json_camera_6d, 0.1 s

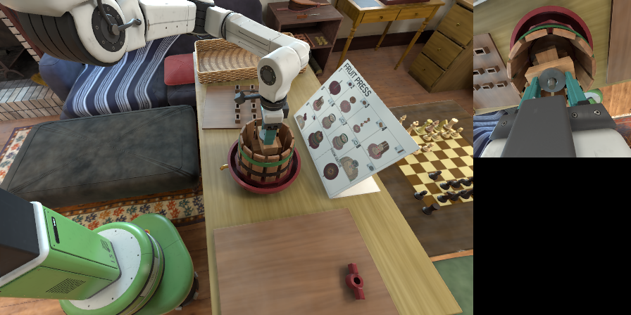R 97 -75 672, 1 57 82, 4 82 -57, 51. Base. Camera 705, -1 -57 -82
{"arm": {"position": [0.097, -0.075, 0.672], "rotation": [0.999, -0.044, 0.014, 0.044, 0.818, -0.573], "gripper": 0.051}, "base": [0.000, 0.000, 0.000]}

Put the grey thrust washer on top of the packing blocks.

{"arm": {"position": [0.098, -0.075, 0.672], "rotation": [0.999, -0.046, 0.013, 0.045, 0.819, -0.573], "gripper": 0.068}, "base": [0.000, 0.000, 0.000]}
